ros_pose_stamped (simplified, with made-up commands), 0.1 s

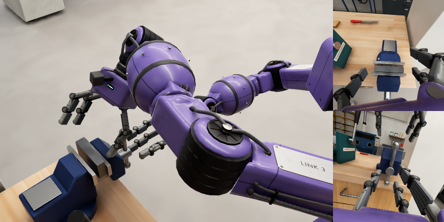R 624 -106 975, 71 70 0, 70 -71 0, 44. L 721 -8 1109, 49 49 -72, 82 -55 19, 119. Camera 505 522 1700, 5 -73 -68, -100 -7 0
right_pose: {position: {x: 0.6240, y: -0.1065, z: 0.9753}, orientation: {x: -0.655, y: -0.271, z: -0.653, w: 0.267}}
right_gripper: {position: 0.0438}
left_pose: {position: {x: 0.7213, y: -0.0081, z: 1.1087}, orientation: {x: -0.801, y: -0.467, z: -0.362, w: 0.094}}
left_gripper: {position: 0.1190}

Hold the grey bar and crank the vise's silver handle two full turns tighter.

right_pose: {position: {x: 0.6397, y: -0.0884, z: 0.9773}, orientation: {x: -0.655, y: -0.271, z: -0.653, w: 0.267}}
left_pose: {position: {x: 0.7248, y: -0.0020, z: 1.0888}, orientation: {x: -0.801, y: -0.467, z: -0.362, w: 0.094}}
